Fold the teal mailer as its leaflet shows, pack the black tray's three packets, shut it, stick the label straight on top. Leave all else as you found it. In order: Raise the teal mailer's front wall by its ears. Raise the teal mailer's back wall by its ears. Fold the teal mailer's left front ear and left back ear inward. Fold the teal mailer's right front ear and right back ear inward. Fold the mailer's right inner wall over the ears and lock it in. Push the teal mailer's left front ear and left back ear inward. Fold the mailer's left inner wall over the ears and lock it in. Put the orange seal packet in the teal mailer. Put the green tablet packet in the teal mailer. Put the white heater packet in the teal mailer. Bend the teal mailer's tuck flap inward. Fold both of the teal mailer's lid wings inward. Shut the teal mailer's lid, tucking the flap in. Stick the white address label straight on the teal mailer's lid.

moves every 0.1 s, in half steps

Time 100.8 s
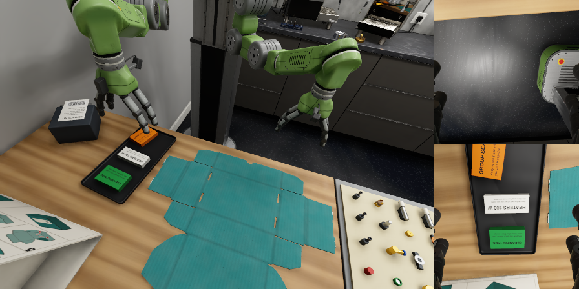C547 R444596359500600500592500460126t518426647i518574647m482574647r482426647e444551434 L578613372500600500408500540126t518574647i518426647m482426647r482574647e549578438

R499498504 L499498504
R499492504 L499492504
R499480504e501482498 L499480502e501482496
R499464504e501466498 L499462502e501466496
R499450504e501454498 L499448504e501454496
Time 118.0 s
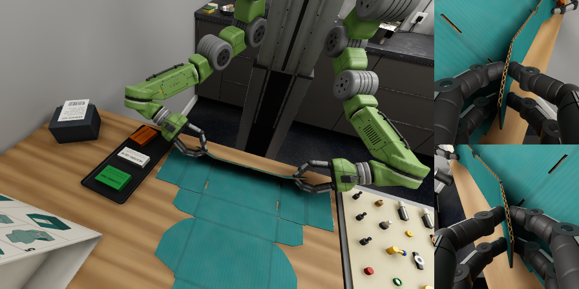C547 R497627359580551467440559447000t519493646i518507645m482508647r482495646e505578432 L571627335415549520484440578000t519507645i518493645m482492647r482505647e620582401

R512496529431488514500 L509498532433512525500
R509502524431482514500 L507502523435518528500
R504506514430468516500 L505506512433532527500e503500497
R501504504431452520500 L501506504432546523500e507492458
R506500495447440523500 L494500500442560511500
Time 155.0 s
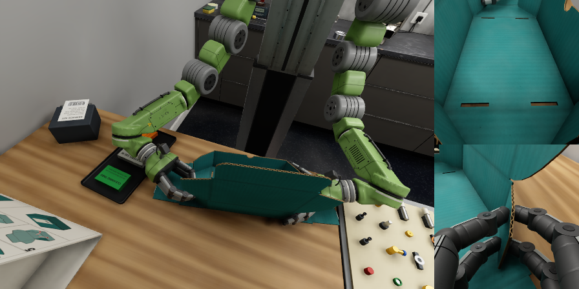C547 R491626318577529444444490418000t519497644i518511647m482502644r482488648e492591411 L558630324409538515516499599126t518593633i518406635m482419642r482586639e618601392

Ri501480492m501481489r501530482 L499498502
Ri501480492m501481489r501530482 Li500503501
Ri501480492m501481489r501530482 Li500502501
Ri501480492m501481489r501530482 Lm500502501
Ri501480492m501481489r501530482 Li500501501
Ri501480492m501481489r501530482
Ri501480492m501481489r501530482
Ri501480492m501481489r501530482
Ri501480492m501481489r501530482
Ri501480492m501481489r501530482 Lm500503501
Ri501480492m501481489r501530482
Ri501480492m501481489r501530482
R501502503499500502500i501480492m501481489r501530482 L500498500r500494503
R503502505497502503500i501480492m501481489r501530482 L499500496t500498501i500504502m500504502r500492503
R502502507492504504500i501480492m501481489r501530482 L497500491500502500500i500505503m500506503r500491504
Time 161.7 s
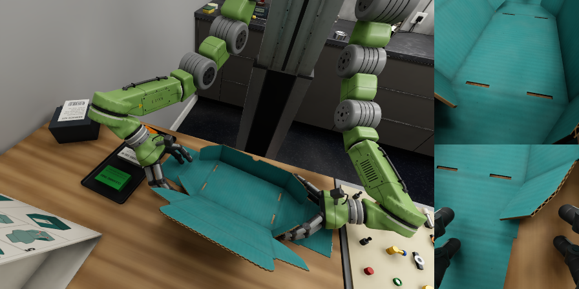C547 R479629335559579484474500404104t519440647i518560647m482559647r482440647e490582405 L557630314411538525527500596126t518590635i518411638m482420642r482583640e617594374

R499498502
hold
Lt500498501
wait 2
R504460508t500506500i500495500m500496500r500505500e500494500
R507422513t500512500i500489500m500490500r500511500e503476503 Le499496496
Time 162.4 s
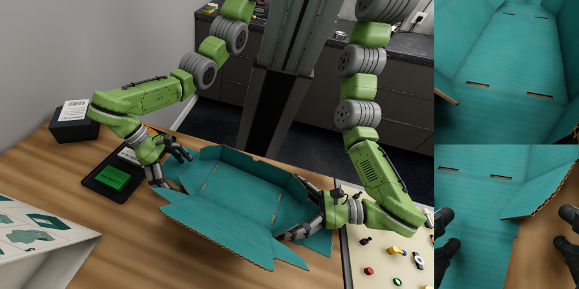C547 R479626335560579484474500404102t519441647i518559647m482559647r482441647e490582405 L557630314411538525527500596126t518590635i518413638m482420642r482583640e617593374

R510406516499502502500t500512500i500488500m500489500r500512500
R519410519501502504500i500488500m500489500r500512500 Li500502501
R543428522505504512500t500504500i500488500m500489500r500512500
R569448526506506521500t500503500i500488500m500489500r500512500
R588472527508508528500t500505500i500488500m500489500r500512500
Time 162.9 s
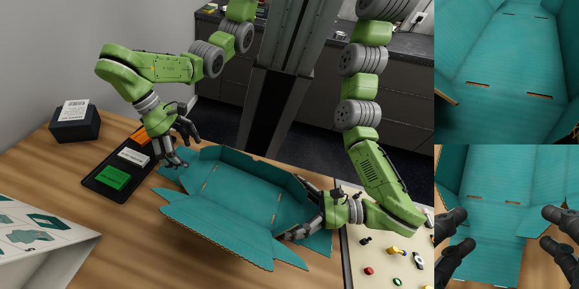C547 R488606339551584483470499405071t519454647i518541647m482542647r482459647e499574411 L557630314411538525527500596126t518590635i518412638m482420642r482583640e617593374

R594488527509510532500t500507500i500488500m500488500r500512500
R596496528508512534500t500508500i500488500m500488500r500512500
R594498527508512534500t500511500i500489500m500487500r500511500
R595498525508510534500t500512500i500495500m500494500r500505500
R595500525508510534500t500512500i500496500m500494500r500504500
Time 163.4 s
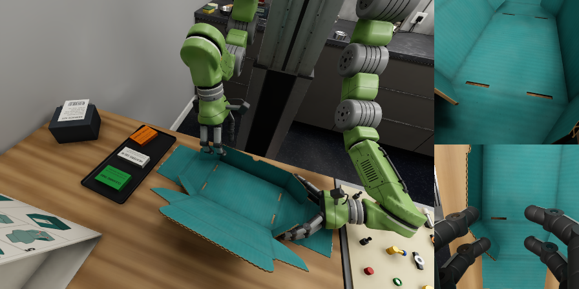C547 R512605346520597486461495408042t518468647i518525647m482526647r482475647e517579422 L557630314411538525527500596126t518590635i518412638m482420642r482583640e617593374

R595502525507512531500t500502499i500495499m500495499r500505499
R592510522508510530500t500506498i500487497m500487497r500513497
R580530506506508523500t500502500i500499500m500499500r500501500e533472516 Le499500497
R563548492502504513500t500507499i500495498m500494498r500506498e524482505
R534534492t500502501i500506501m500506501r500494501e511500497 Lt500499501
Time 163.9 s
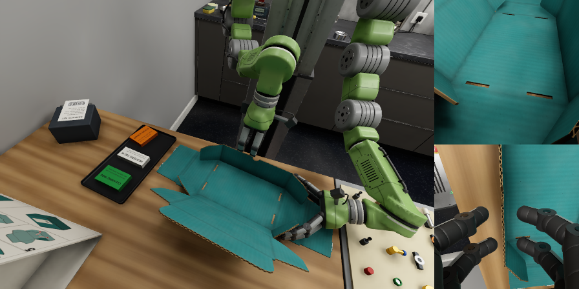C547 R533611349495599491456490411027t518476646i518519646m482519646r482482646e528576426 L557630314411538525527500596126t518589635i518412638m482420642r482583640e617594374

R511514499500500500500e504508495
Re501500496
Ri500502501
R497502501t500503500i500499501m500498500r500502501
R497518501t500505500i500496500m500495500r500504500
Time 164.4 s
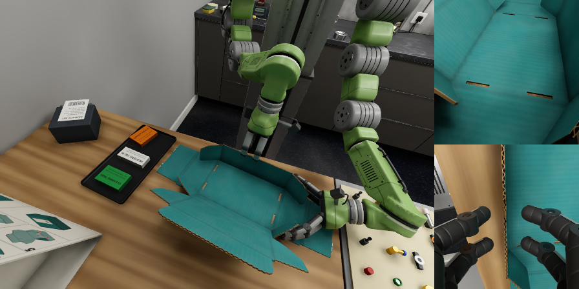C547 R535613348495599491456490411030t518477647i518523646m482523646r482477646e528577426 L557630314411538525527500596126t518590635i518412638m482420642r482583640e617594374

R497534501t500505500i500495500
R496540501t500505500i500495500m500496500r500505500 Li500502501
R496534499t500505500i500495500m500495500r500505500
R498524499t500505500i500495500
R499514502t500505500i500495500m500495500r500505500
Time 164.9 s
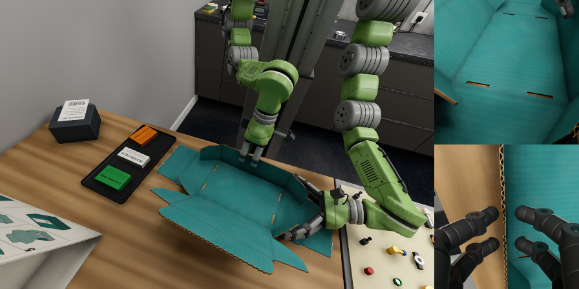C547 R534622348495599491456490411014t519486647i518516647m482516646r482484646e528581427 L557630314411538525527500596126t518590635i518412638m482420642r482583640e617594374

R499506502t500505500i500495500m500495500r500505500
Rt500505500i500495500m500495500r500505500 Lt499499500
Rt500505500i500495500m500495500r500505500
Rt500501500i500495500m500495500r500505500
R500498500501498498500i500495500m500495500r500505500 L501500503500498500500
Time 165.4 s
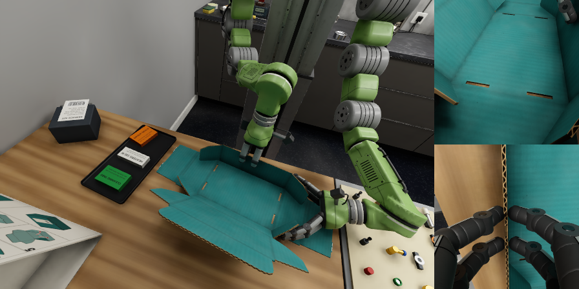C547 R534623348495599491456490411001t519492647i518509647m482509647r482491647e528582427 L557630314411538525527500596126t518589635i518412638m482420642r482583640e617594374

R501498498501496498500i500498500m500495500r500505500 L506500502500496500500t500499500m500499500
R500498494503494497500t500511495i500488494m500488494r500513494 L510498501500494500500i500501501
R501500490505490497500t500520490i500476486m500477486r500525485 L515498500500492500500
R502500486507488498500t500526485i500467478m500468478r500534476 L521496488499500497500t501500501i500501502
R503498484507488498500t500524486m500469479r500532478 L521494473497512495500t501501500i500502502
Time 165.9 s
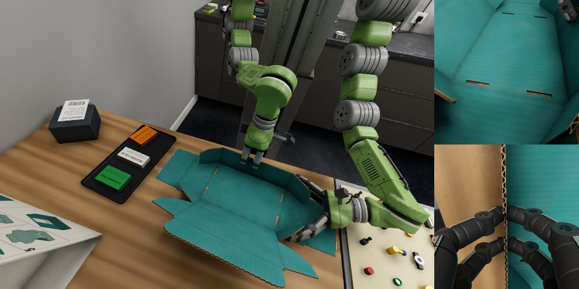C547 R534623345498600494462494408000t519494646i518507646m482506646r482493646e528581423 L560630312410539522524500597126t518589635i518412638m482419642r482583640e618595375

R501498484508488496500 L512494462496516492500
R500498485508490496500 L500496458497514491500m500501500
R500498492505492497500t500522487m500470480 L489496467497512491500t500499501
R501498498503494499500 L482494478498508493500i500501500
R501500503502496501500 L486494491499504497500t500497502
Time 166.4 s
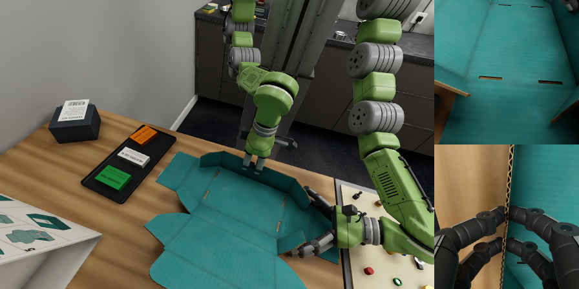C547 R535623341501600499468500405000t519495646i518508646m482504645r482492646e528578417 L560630303416544532535499594126t518591635i518413639m482420642r482583640e616583358

Rm500472481 L494496500498502499500i500500499
Lt500496502
R501498503500496500500
Lt500496503i500499499
hold
